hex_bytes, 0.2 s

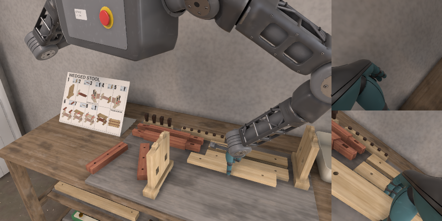R 266 653 700, 0 100 -2, 38 2 92, 53, tips 15 9 125, 24 77 126, 6 77 126, -11 43 55. L -155 288 1192, 0 100 0, -63 0 -78, 96, tips 15 12 123, 21 -106 124, 4 -106 125, -13 -107 122. Base. Camera 721, 0 49 87, 100 0 0

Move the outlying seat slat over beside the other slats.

8008428A98008008009B3800800800800800800800800800800800800800800800800800800000800800800800800800800800800800800800800800800
